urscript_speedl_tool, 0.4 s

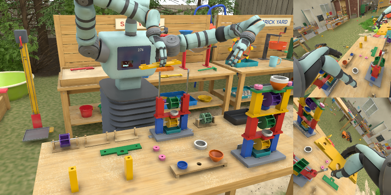R 59 215 962, 0 100 1, 32 1 -95, 51, tips 13 7 105, 18 71 105, 3 71 105. L 373 213 1000, -49 87 10, 21 0 98, 81, tips 13 10 103, 18 -89 104, 3 -90 105. Base. Camera 594, 0 37 93, 100 -1 0

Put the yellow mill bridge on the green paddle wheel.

speedl(in_tool([0.180, -0.058, 0.040, -0.01, 0.00, 0.01]), a=5) # right
rq_move(140) # right
set_thumb([0.000, 0.000, 0.000]) # right
set_index([0.000, 0.000, 0.000]) # right
set_middle([0.000, 0.000, 0.000]) # right
speedl(in_tool([0.000, 0.000, 0.000, 0.00, 0.00, 0.00]), a=5) # left
rq_move(0) # left
set_thumb([0.000, 0.000, 0.000]) # left
set_index([0.000, 0.000, 0.000]) # left
set_middle([0.000, 0.000, 0.000]) # left
set_base([0.000, 0.000, 0.000])
